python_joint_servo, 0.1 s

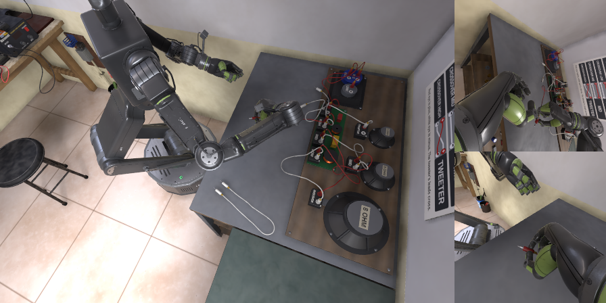R joints 11 64 -1 87 110 -100 -48, 339 -394 42, -38 22 -90, 46 89 3, 0, tips 18 35 106, 19 55 108, 6 45 62, -10 43 56, -22 42 51. L joints 35 -4 -72 115 -7 -74 153, 358 -242 133, 20 -97 -11, -83 -23 51, 4, tips 17 -33 107, 18 -61 108, 7 -43 74, -10 -40 66, -21 -40 59. Torso joints 302. Base. Camera 21 -845 807, 16 44 -88, 86 -50 -9
right.servo_j([0.199, 1.122, -0.010, 1.523, 1.920, -1.743, -0.840])
right.gripper.move(0.000)
right.move_thumb(0.018, 0.035, 0.106)
right.move_index(0.019, 0.055, 0.108)
right.move_middle(0.006, 0.045, 0.062)
right.move_ring(-0.010, 0.043, 0.056)
right.move_little(-0.022, 0.042, 0.051)
left.servo_j([0.617, -0.068, -1.258, 2.010, -0.115, -1.292, 2.669])
left.gripper.move(0.004)
left.move_thumb(0.017, -0.033, 0.107)
left.move_index(0.018, -0.061, 0.108)
left.move_middle(0.007, -0.043, 0.074)
left.move_ring(-0.010, -0.040, 0.066)
left.move_little(-0.021, -0.040, 0.059)
torso.move(0.302)
base.move(0.000, 0.000, 0.000)

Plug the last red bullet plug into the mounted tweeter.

right.servo_j([0.155, 1.105, -0.027, 1.514, 1.863, -1.741, -0.970])
right.move_thumb(0.019, 0.044, 0.102)
right.move_index(0.020, 0.046, 0.104)
right.move_little(-0.021, 0.041, 0.051)
left.move_thumb(0.017, -0.033, 0.106)
left.move_middle(0.007, -0.044, 0.073)
